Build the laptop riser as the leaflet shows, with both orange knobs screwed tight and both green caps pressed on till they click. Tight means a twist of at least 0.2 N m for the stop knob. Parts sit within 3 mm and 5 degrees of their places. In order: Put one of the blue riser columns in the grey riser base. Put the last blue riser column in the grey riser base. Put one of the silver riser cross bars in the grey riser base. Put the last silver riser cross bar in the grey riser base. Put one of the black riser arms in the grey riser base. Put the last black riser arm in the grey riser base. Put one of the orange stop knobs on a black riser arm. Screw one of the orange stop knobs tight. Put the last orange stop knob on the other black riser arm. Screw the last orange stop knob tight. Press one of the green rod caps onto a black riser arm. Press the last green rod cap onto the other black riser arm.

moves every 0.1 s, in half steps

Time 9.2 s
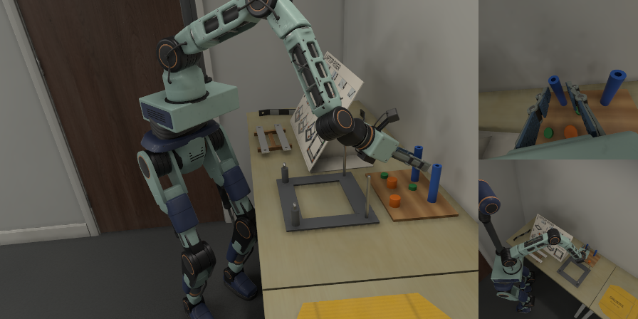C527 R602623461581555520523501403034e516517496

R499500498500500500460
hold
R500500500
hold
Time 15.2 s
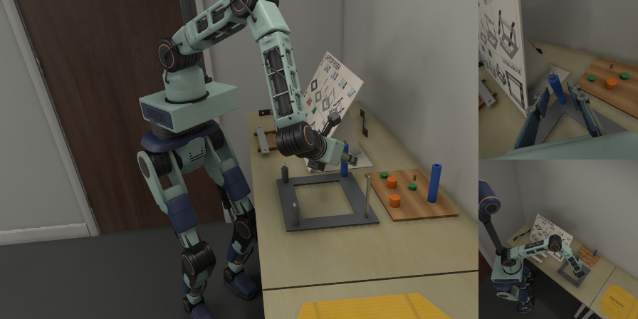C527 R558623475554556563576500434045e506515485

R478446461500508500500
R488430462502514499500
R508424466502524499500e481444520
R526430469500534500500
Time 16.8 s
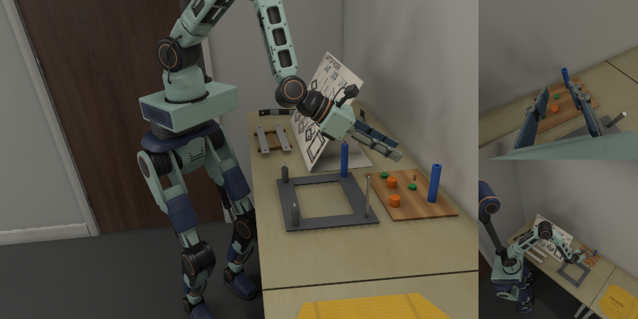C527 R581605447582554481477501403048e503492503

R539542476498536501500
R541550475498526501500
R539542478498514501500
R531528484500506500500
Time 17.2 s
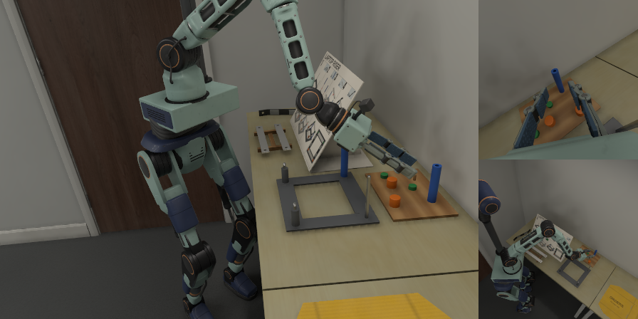C527 R588613443577555468462500408050e512500507

R519512492
hold
hold
hold
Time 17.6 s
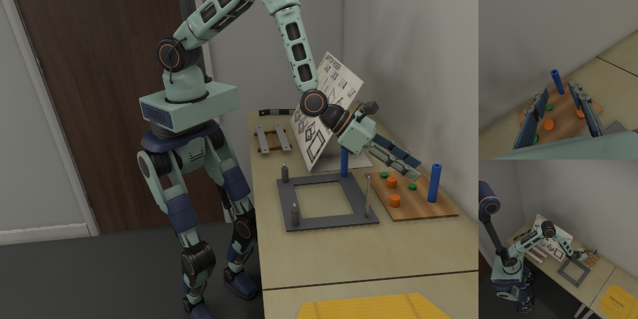C527 R591615442577554467461500408050e514502506

R515508493
R528516489
R534520488500498500500e517530495
R531518486
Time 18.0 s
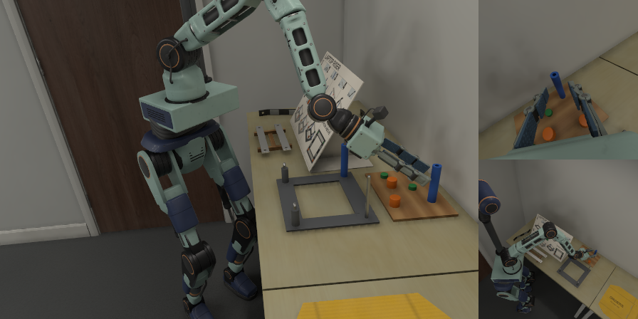C527 R596618440578555468462500408050e516507505

R528518487
R526518490
R524514491
R520512492
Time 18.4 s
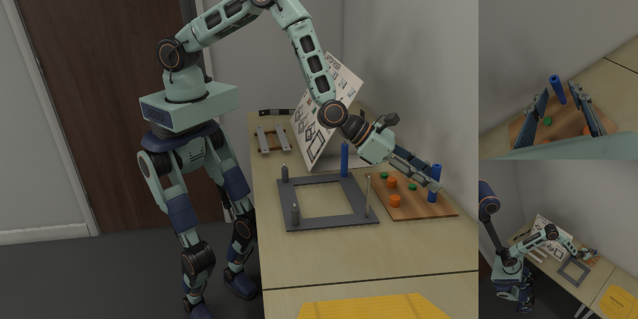C527 R602622437578554468462500408050e518512504

R511508495
hold
hold
R500498500500500500460
R500500500500500500460
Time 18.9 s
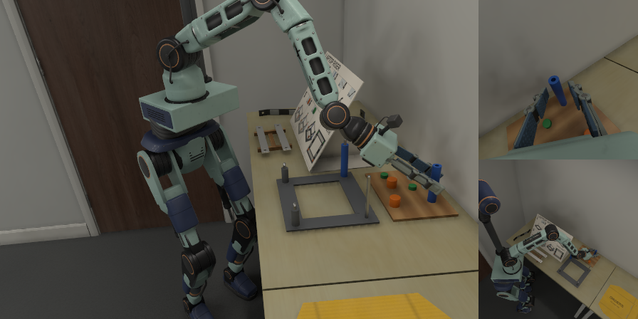C527 R603622437578555468462500408050e519514503

R500500500500500500460
R500500500500500500460
R500500500500500500467
hold
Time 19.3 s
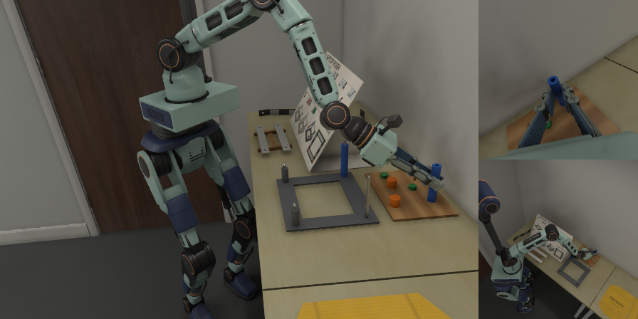C527 R603622437578555468462500408017e519514503

hold
hold
hold
hold
R500480500
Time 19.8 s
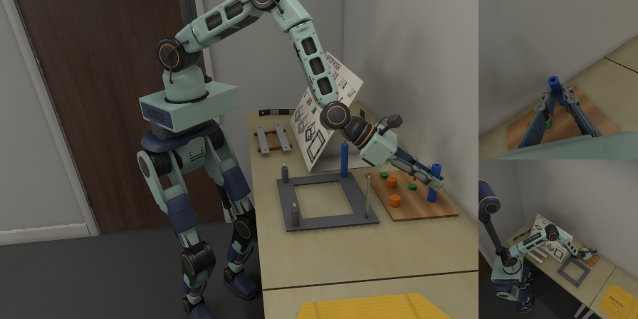C527 R603622437577555468462500408017e519514503

R500460500
R498446499
R493438498
R491422498
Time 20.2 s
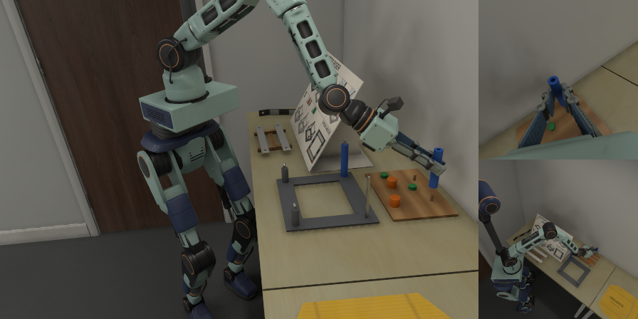C527 R602610436577554468462500408017e515506504

R487410498500500500500
R477406494500504500500
R461412489500510500500
R438434481500518500500
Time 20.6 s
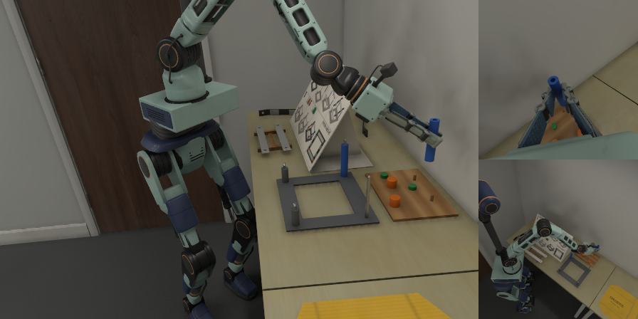C527 R597592435576554465458500409017e505491508

R419456474500524500500
R410480473500530500500
R406494472498532501500
R403502471498532501500e511490549
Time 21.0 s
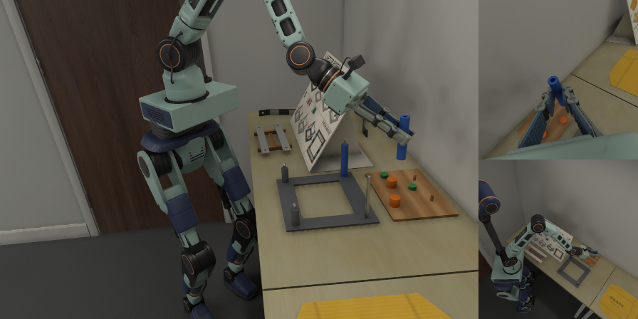C527 R575586429566554448439500421017e500483515

R408504472500530500500e523500554
R423508475500524500500e525508541
R437514479498516501500
R451518484498508501500
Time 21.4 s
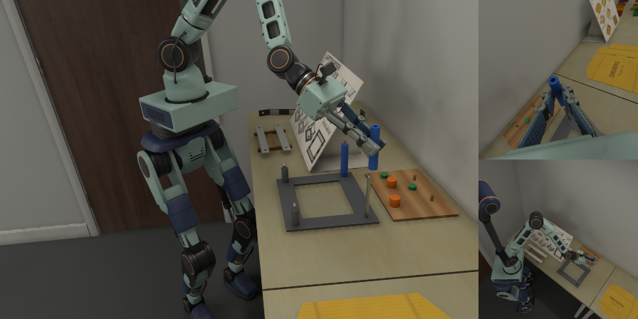C527 R559588425558554439428500431017e504483523

R463516488
R479510494
hold
R500502500
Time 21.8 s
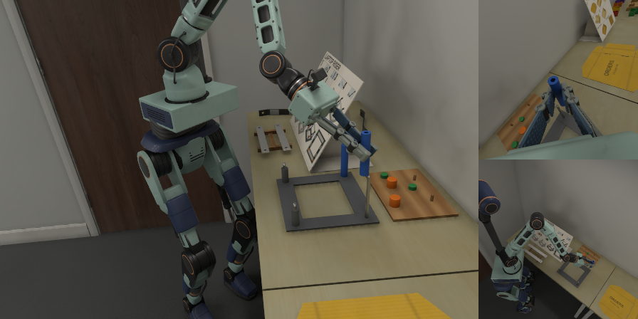C527 R556590424558554439427500431017e504484521

hold
R502500501
R513504509501500502500
R523510514502500501500e518510518
R521514514502500501500e523516520
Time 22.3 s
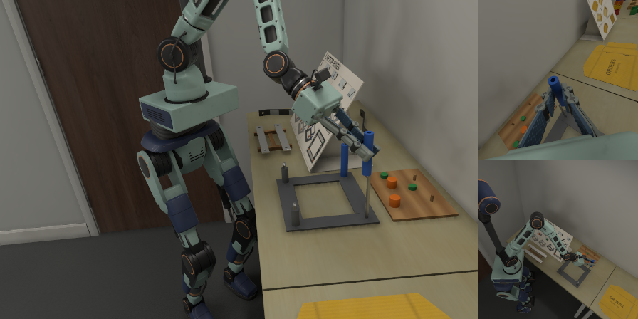C527 R558591425557555439427500431017e506485523

R513514509e521516514
R503514503
R501516502
R500522500
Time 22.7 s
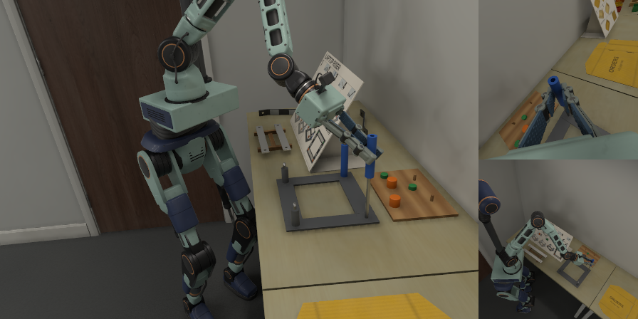C527 R560594426557555439427500431017e509488525

R501532498
R500546500
R500562500
R500574500e559576507
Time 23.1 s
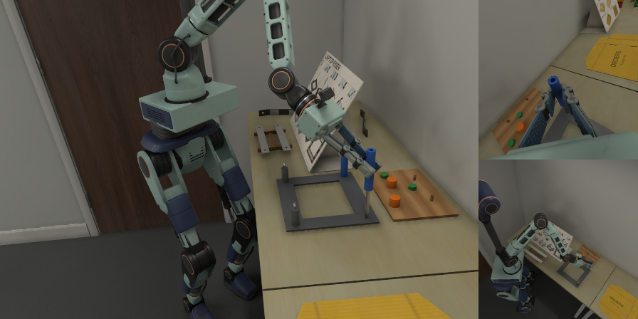C527 R560602426557555439427500431017e515496522

R500576500e576604536
R500570500e578620556
R500558500e566626566
R500544500e549618566
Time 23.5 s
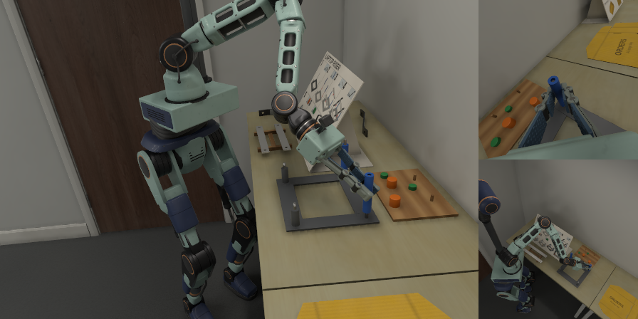C527 R559619426557556440427500431017e530520532

R502530499e533602553
R502512499e515558529
hold
hold
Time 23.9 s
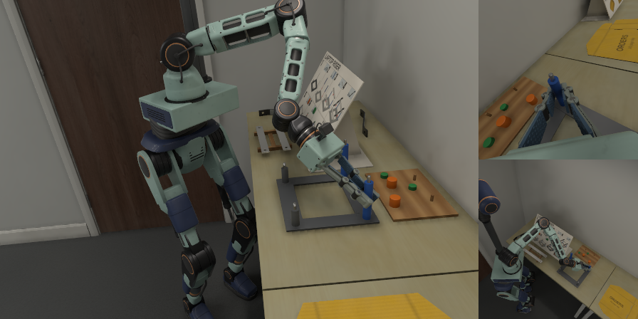C527 R560623426557555439427500431017e535533540

R500504500501500502528
hold
hold
hold
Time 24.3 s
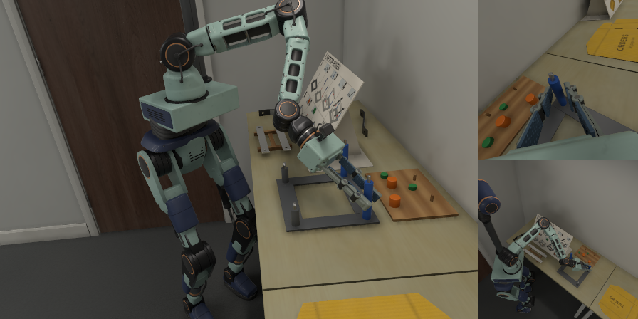C527 R560623426557556439427500431037e535533539

hold
hold
hold
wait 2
R488488514
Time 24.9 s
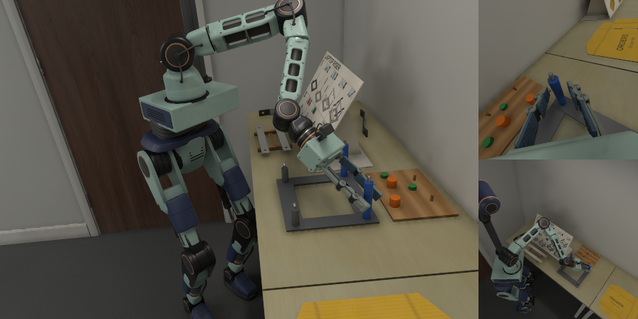C527 R559623427557556439427500431045e535533539

R472474532500498500500
R461468551500488500500
R458472563500476500500e495482512
R462482568501464502500e499498496
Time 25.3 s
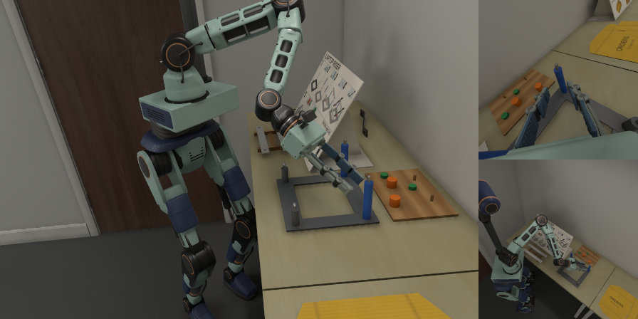C527 R551617438563556447436499423045e534528543

R469492570501456502500
R470498568501454502500
R470498568501454502500e502522460
R472498567501454502500e502528458
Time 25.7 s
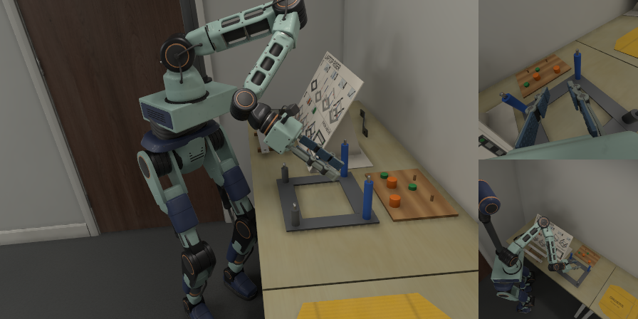C527 R545616453576557470464498407045e534530538

R472498567502452501500e499512448
R470500568503452503500e492488440
R470498566502454501500e484472434
R470498568502454501500e481468439
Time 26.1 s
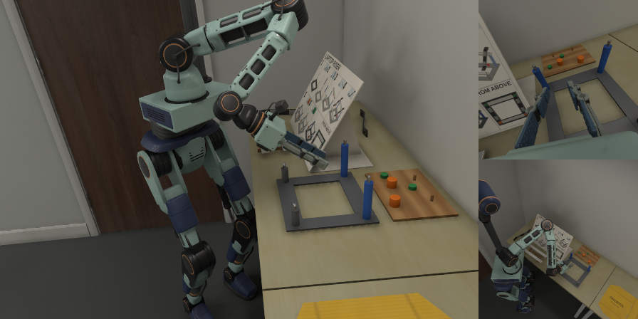C527 R539615468581559496496499400045e532529528

R471498569501452502500e479466446
R470496568501452502500e477464453
R468496568501452504500e475462459
R469498570501452504500e475462466
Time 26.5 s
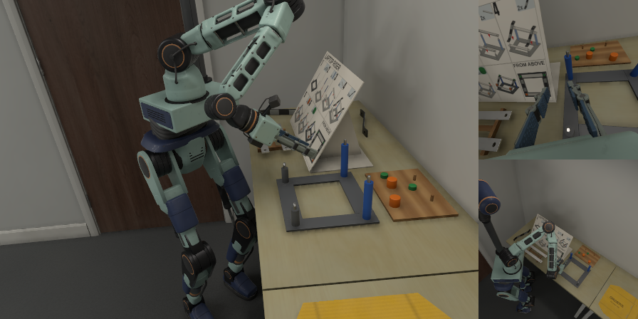C527 R532615483577560523530499405045e528521518

R469498570501452502500e474458470
R467498569501452502500e474458477
R467496569501452504500e472456483
R467496571499450504500e472456492
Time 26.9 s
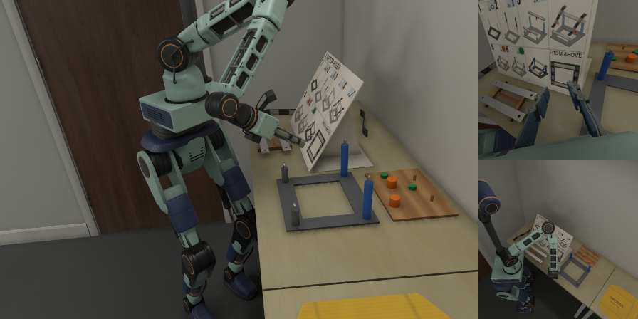C527 R525614498564561548560500420045e522511514

R467498569499450502500e485466505
R467498569499452502500e498484521
R467498571499452502497e509492537
R467496571499452502500e511494545
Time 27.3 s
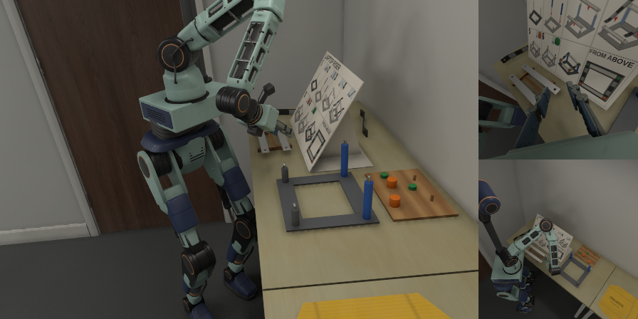C527 R518613513542562566584499446042e521507518

R467496571499452502500e509492550
R467498569499452502500e508492554
R467498569498452501500e505490559
R467498569498452501500e503490564
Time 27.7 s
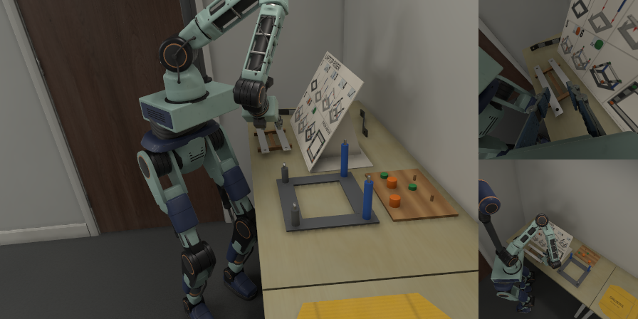C527 R511613528517564575598499479042e523504529

R467500569499456502500e501490565
R473516563499464502500e504500555
R481534554501472502500e513518542
R489540539501484502500e516528524
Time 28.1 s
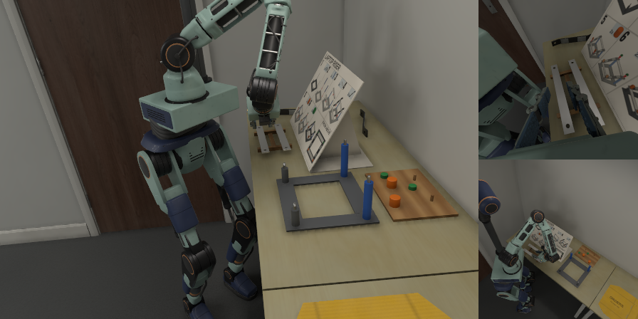C527 R506617541496564577600501504042e524505542

R495536525e516526510
R497522511
hold
hold
hold
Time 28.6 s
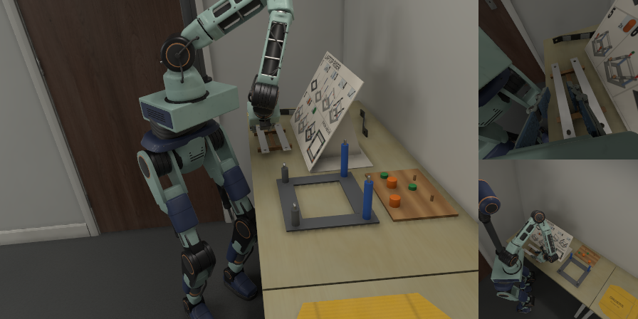C527 R505621543496564577600501505042e526508543

R500514513
R497530526
R497536526
R499534517
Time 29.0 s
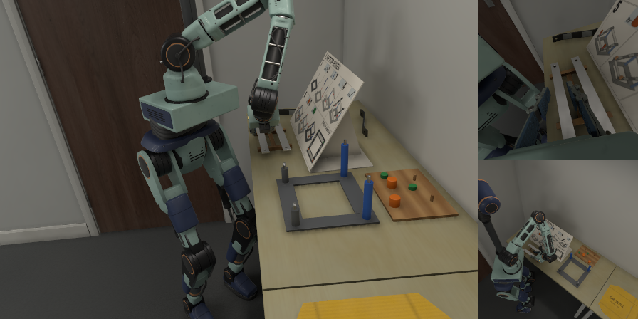C527 R505626547496564577600501505042e528512544

R498532509e513530502
R499528504
R501518502
hold
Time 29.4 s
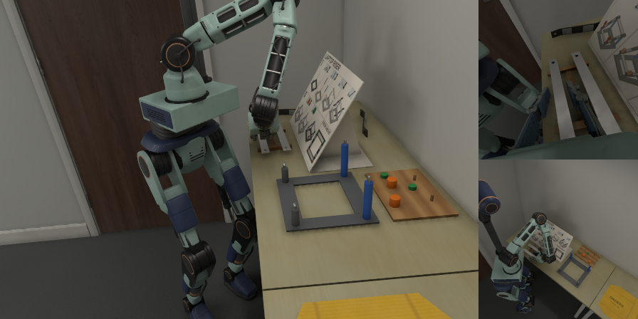C527 R505632548496564577600501505042e530517543

hold
R500498500499500498460
R500498500499500498460
R500500500500500500460
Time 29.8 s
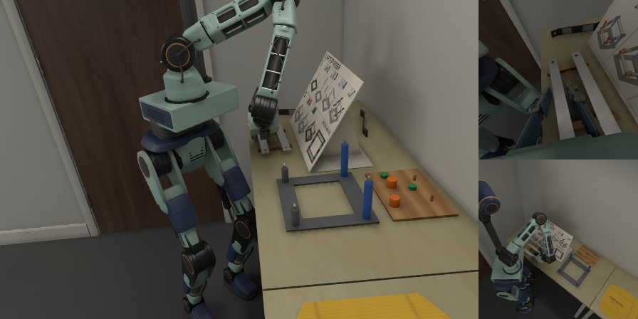C527 R505632548496564577600500505030e530517543

hold
hold
hold
hold
hold
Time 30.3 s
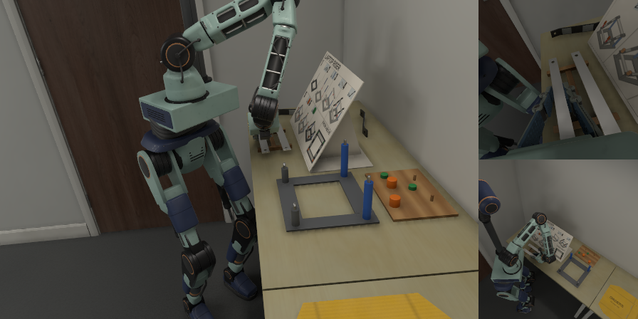C527 R505632548496564577600500505025e530517543

R500478500
R501454498
R504442486e476450509
R507444469e480460498
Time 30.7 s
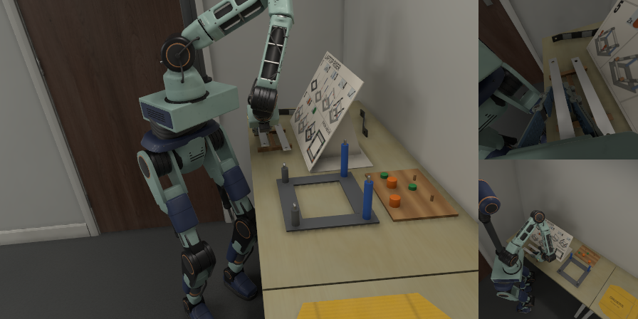C527 R505624547497565576600500504025e527509545

R511458440502500499500e491482471
R516472416e499502450
R520482402502502499500e504514438
R520486400e504518436
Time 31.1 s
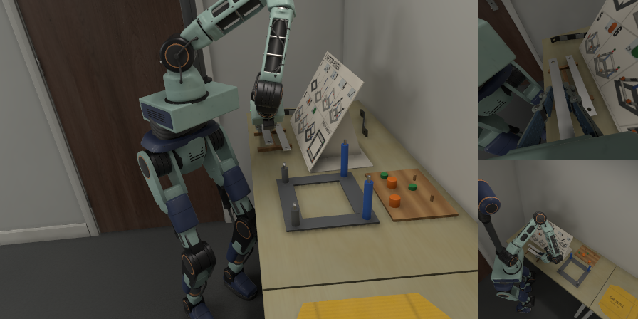C527 R509617530497564577600500504025e525508536

R519488398e503520434
R519490398e501524435
R519490398499502498500e497524436
R520488400e493524435
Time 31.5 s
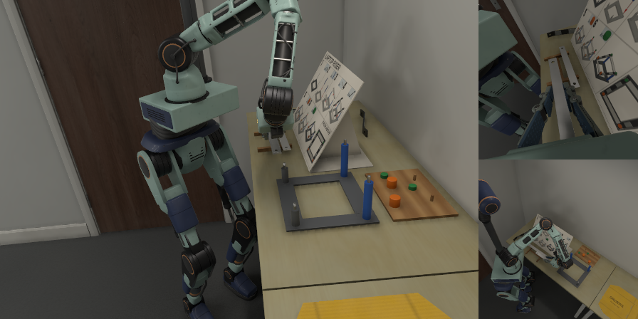C527 R513614508497564577600500504025e526513522

R520488400500502500500e482512426
R520488400e469500418
R519488398e459498412
R520488400499504498500e455502413
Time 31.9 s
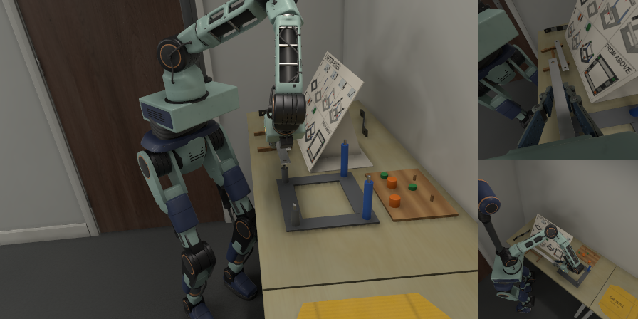C527 R516612489497564577600500503025e520515504

R522486399e454510418
R520488400e450518419
R520488400e446526418
R520490402e441536417
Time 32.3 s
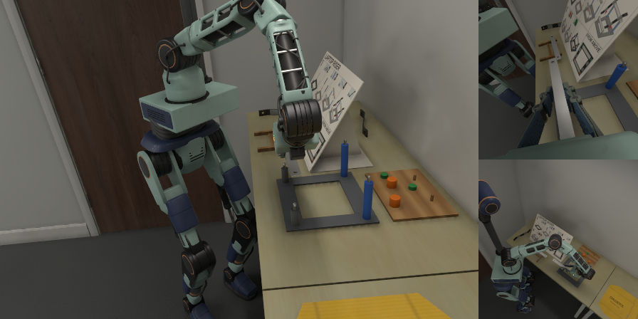C527 R520609467498564577600500502025e509520486

R517500413e443546423
R514516431499504498500e460558443
R511530459
R506536486
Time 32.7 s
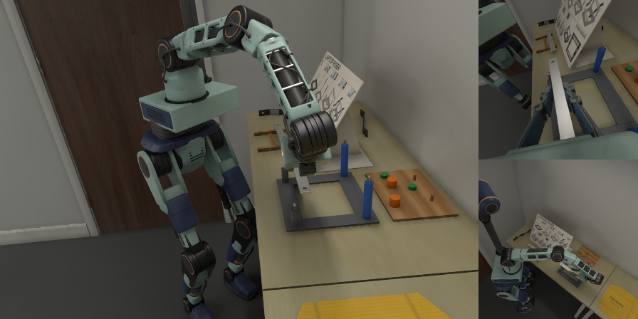C527 R523610450499564577600500501025e500531473

R504524499
hold
hold
hold
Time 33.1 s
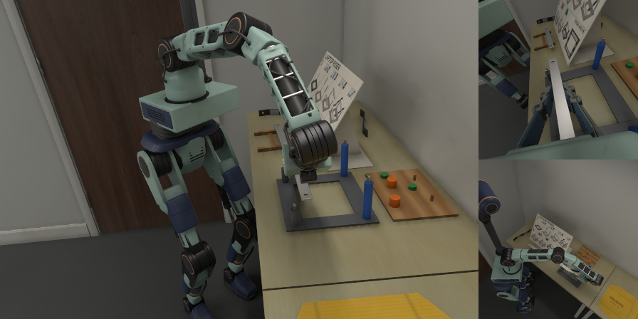C527 R524614449500564577600499500025e500534472

hold
hold
R499500502
hold
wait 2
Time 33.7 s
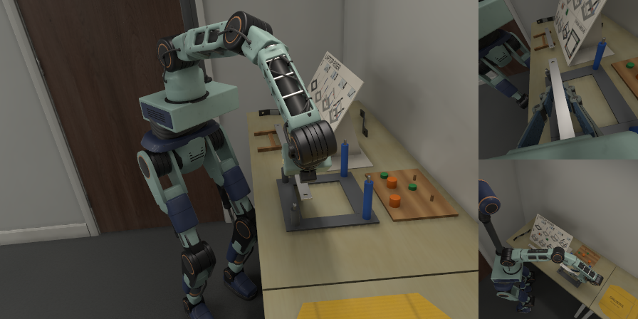C527 R524614449500564577600499500025e500533472

R485504498
R470508499499500502500
R466510498
R474510497
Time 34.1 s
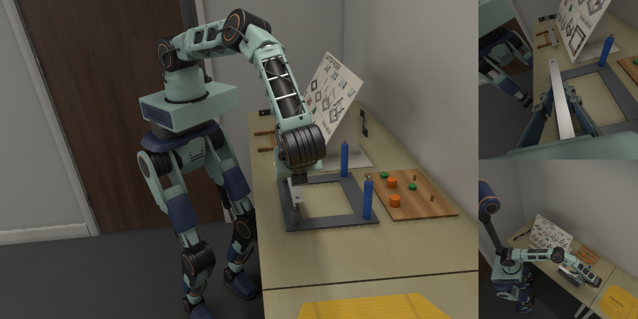C527 R519616449500565576600500500025e500532472

R485510498501498502500
R494512500
R500514500
R500516500
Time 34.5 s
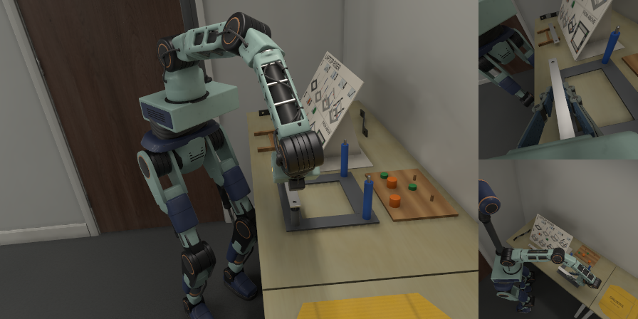C527 R517619449498564576600501501025e499534472

R500520500
R500520500
R500512500
hold
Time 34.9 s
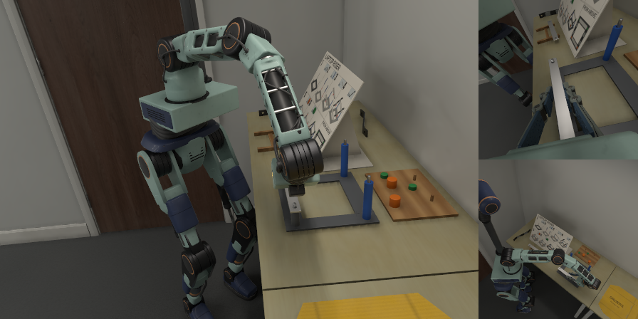C527 R517622449499564577600501501025e499536471

hold
hold
R500500500500500500517
hold
hold
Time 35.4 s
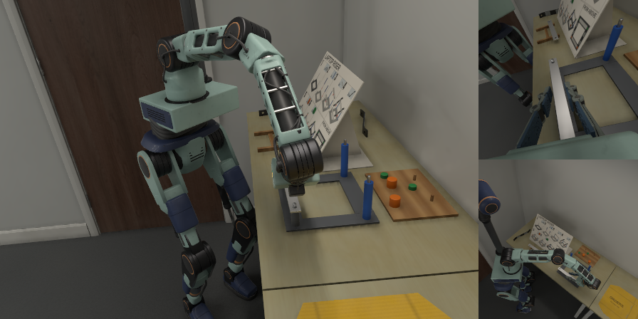C527 R517622449499564576600501501037e499536471

hold
hold
hold
R502478491
R502458485498496501500
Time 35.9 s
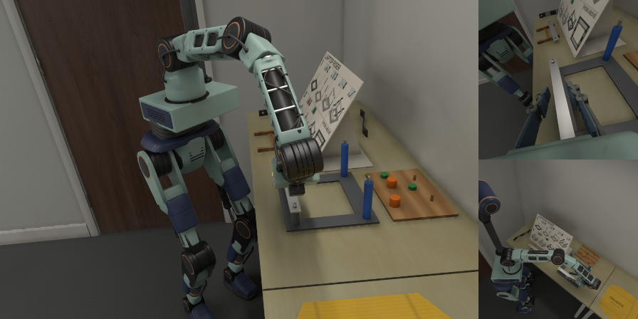C527 R517621448499564577600501501042e499536471

R501454502495480497500
R500464529490464495500
R501480552487454491500
R500490561487448491500e556434581
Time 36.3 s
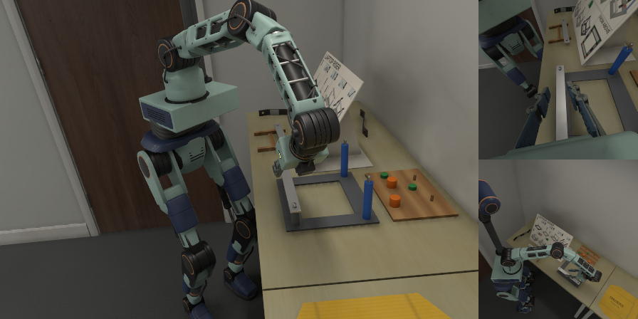C527 R517613453485570570597498523042e505524479

R498498563488448493500
R500498563486446494500
R500498563486446494500
R501498565487448491500
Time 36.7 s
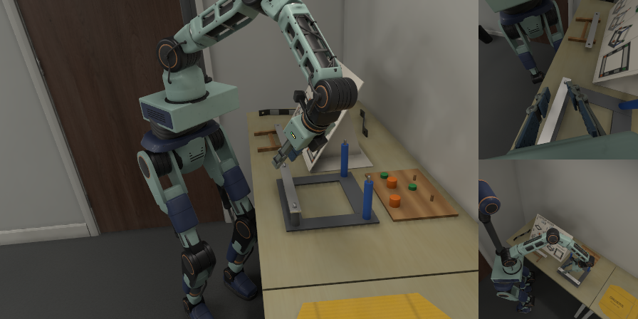C527 R517613464467577555583497555042e514511498

R501498566489446491500
R499496567489444493500
R501498571491440492500e501446600
R502498575493438492500
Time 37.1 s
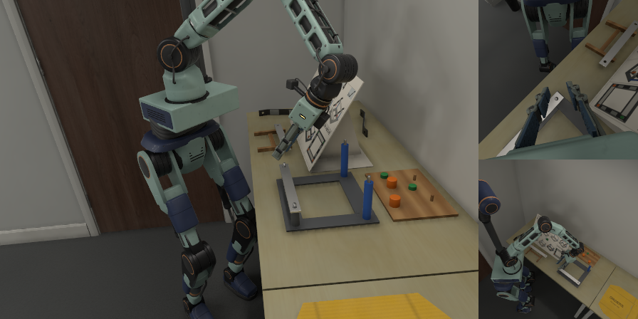C527 R517612481453584529549498587042e515497519

R500496577493436492500
R501496579496432493500
R503496585498430492500
R504498589500428492500
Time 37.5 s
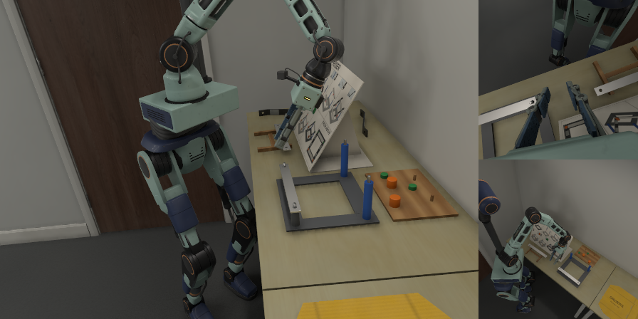C527 R518612498451587501501500600042e509486538

R503498591502426493500
R503496591501424496500
R503496591501422496500e448468570
R504496595501422498500
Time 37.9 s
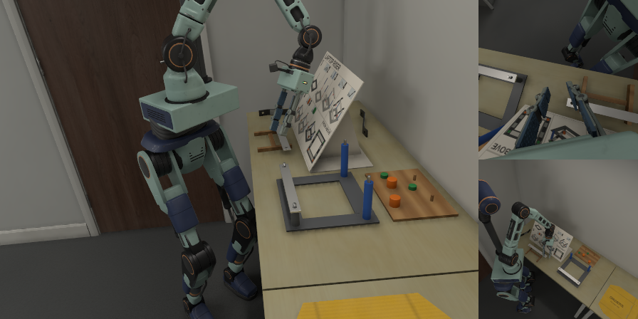C527 R519611516461589478452500588042e497477554

R504496597501422498500
R505498599504420499500
R504498601504416499500
R504500597502418499500
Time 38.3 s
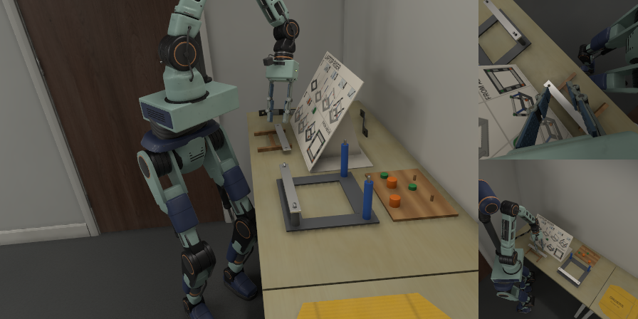C527 R520610537481590461410500544042e486472564

R504516582500428500500
R505534559501446502500
R505544530502468501500e512520538
R502540506502488499500
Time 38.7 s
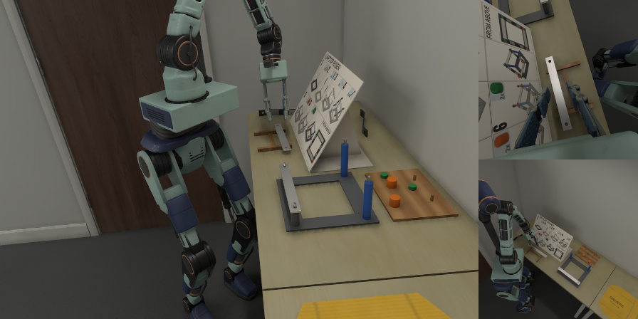C527 R522616553502590457400500496042e484474573

R499524496
hold
hold
R500500500
